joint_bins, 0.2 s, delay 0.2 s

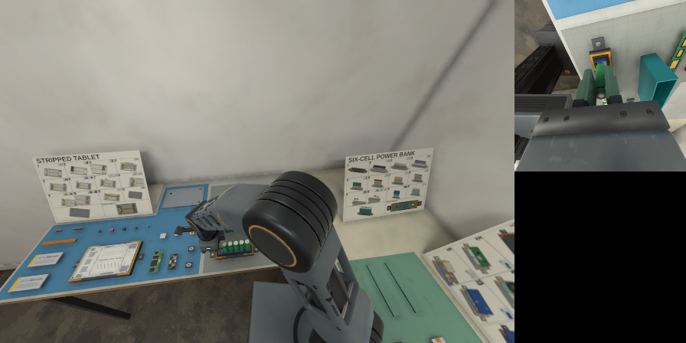R joints -58 25 115 0 41 137, 277 349 910, 0 0 -100, 98 20 0, 17. Torso joints 498. Base. Camera 22 173 1530, 72 6 -69, 8 -100 0

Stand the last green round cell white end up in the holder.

129 128 129 128 127 127 0 128 128 128 128
